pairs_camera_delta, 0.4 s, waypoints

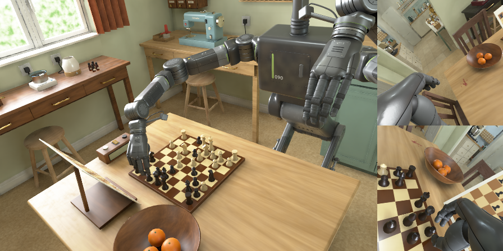R -158 163 1057, 12 84 53, -1 54 -84, 23, tips 15 28 124, 24 66 125, 6 66 125, -10 40 66, -21 39 60. L 289 -47 610, 12 84 53, 66 -46 59, 96, tips 15 12 123, 21 -106 124, 4 -106 125, -13 -107 122, -28 -104 102. Base. Camera 1496, -12 -84 -53

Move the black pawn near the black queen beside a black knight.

R: position x=+0 y=+3 z=-1 rotation rx=+0.0 ry=+0.3 rz=+0.6 grip=-1 thumb thumb_x=+0 thumb_y=+0 thumb_z=+0 index index_x=+0 index_y=+0 index_z=+0 middle middle_x=+0 middle_y=+0 middle_z=+0 ring ring_x=+0 ring_y=+0 ring_z=+1 little little_x=+1 little_y=+0 little_z=+0 | L: position x=+0 y=-1 z=+0 | base forward=+0 left=+0 turn_left=+0.0
